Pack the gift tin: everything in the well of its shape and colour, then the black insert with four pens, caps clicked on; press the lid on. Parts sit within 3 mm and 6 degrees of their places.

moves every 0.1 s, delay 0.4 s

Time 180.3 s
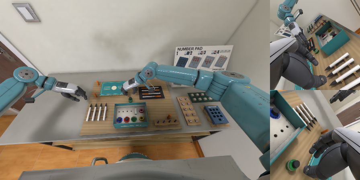C551 R494621341499599517400500493030t515524624i524569626m507569625e581562305 L428609322519598503403520486017t515475625i515430625m506457574e380571252

R499525499
R500525500
R500523500
R500518500
R500510500
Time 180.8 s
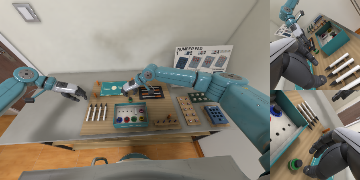C551 R494626341499599517400500493030t515524624i524569626m507569625e580565304 L428609322520598503403520486017t515475625i515430625m506457574e380571252

R500504499
hold
R500500500t500504500i500496500m500497500
Rt500506500i500493500m500495500
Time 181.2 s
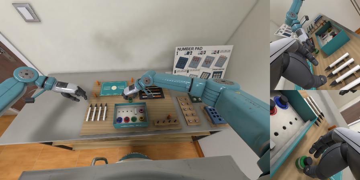C551 R494635341499599517400500493030t515524624i524569626m507569625e578569303 L428609322520598503403520486017t515475625i515430625m506457574e380571252

hold
Rt500505500i500493499m500495500
Rt500504500i500493499m500495500
Rt500504500i500494500m500495500
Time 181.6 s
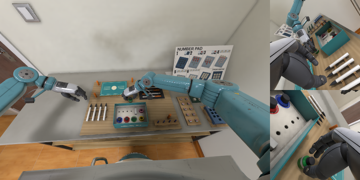C551 R494635341499599517400500493027t515526624i524567626m507568625e578569303 L428609322520598503403520486017t515475625i515430625m506457574e380571252

Rt500499500i500499500m500495500
Rt500502500i499499500m500499500
Rt500507498i499497499m499498499
Rt501513496i499495498m499497498
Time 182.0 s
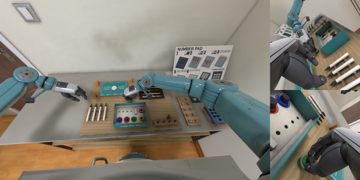C551 R494635341499599517400500493014t515531625i524559625m507561625e578569303 L428609322520598503403520486017t515475625i515430625m506457574e380571252

Rt501511497
Ri499495498m500495498
hold
hold
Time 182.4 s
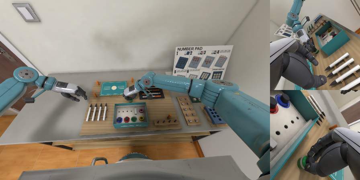C551 R494635341499599517400500493013t515531625i524558626m506560626e578569303 L428609322520598503403520486017t515475625i515430625m506457574e380571252

R500488500t501510497i499494498e502490504
R500475500
R500461500
R501455495
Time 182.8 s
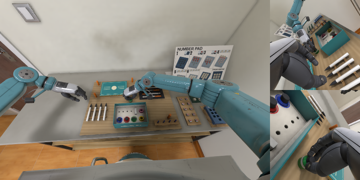C551 R494635341499599517400500493011t515533624i524558625m506560625e578569303 L428609322520598503403520486017t515475625i515430625m506457574e380571252

R504460481t501511497m500494498
R506473464i498494498
R508487452t501512496i498493498m500494497
R510496447t501513496m499493497e522497492
